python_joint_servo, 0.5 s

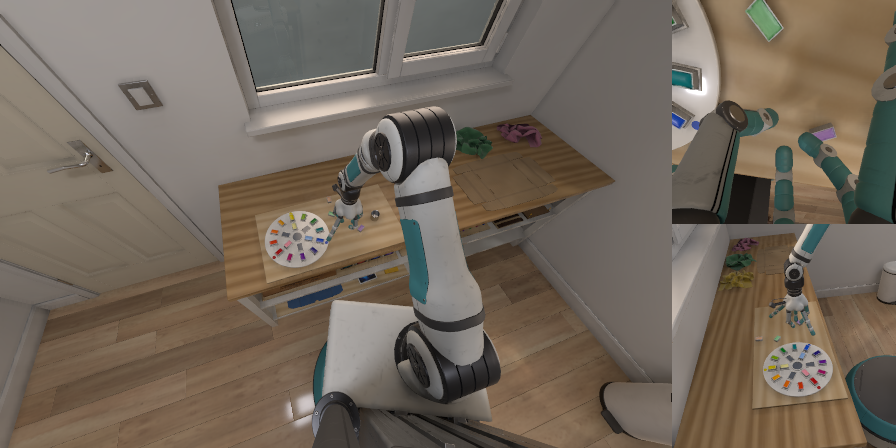R joints -22 45 103 0 32 129, 548 194 66, 0 0 -100, -31 -95 0, 29, tips 0 -22 147, 113 -37 129, 14 18 147, -13 18 147, -109 -36 132. Torso joints 693. Camera 12 194 886, 54 5 -84, 9 -100 0
arm.servo_j([-0.376, 0.785, 1.804, 0.005, 0.550, 2.253])
arm.gripper.move(0.029)
arm.move_thumb(0.000, -0.022, 0.147)
arm.move_index(0.113, -0.037, 0.129)
arm.move_middle(0.014, 0.018, 0.147)
arm.move_ring(-0.013, 0.018, 0.147)
arm.move_little(-0.109, -0.036, 0.132)
torso.move(0.693)

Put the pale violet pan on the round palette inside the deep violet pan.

arm.servo_j([-0.259, 0.810, 1.839, 0.006, 0.492, 2.375])
arm.move_thumb(0.000, -0.023, 0.147)
arm.move_index(0.113, -0.036, 0.130)
arm.move_middle(0.013, 0.019, 0.147)
arm.move_little(-0.112, -0.037, 0.130)
